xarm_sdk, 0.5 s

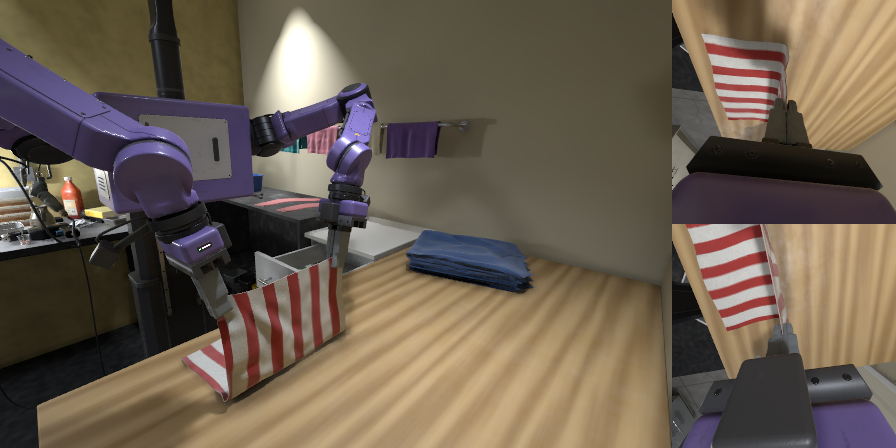R 503 -127 1000, 7 26 -96, 100 -1 7, 2. L 503 118 999, 7 -26 -96, 100 0 7, 5. Base. Camera 900 -298 1230, -67 70 -26, 72 69 1
right.set_servo_cartesian([502.9, -126.8, 999.6, 175.7, -14.8, 90.8])
right.set_gripper_position(18)
left.set_servo_cartesian([502.6, 118.3, 998.9, 175.8, 14.9, 88.8])
left.set_gripper_position(49)
base.move(0.0, 0.0, 0.0)

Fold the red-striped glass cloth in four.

right.set_servo_cartesian([430.7, -127.4, 955.3, 165.5, -14.6, 93.3])
right.set_gripper_position(3)
left.set_servo_cartesian([429.8, 118.7, 955.2, 166.0, 14.6, 85.8])
left.set_gripper_position(0)
base.move(-0.1, 0.0, 0.0)
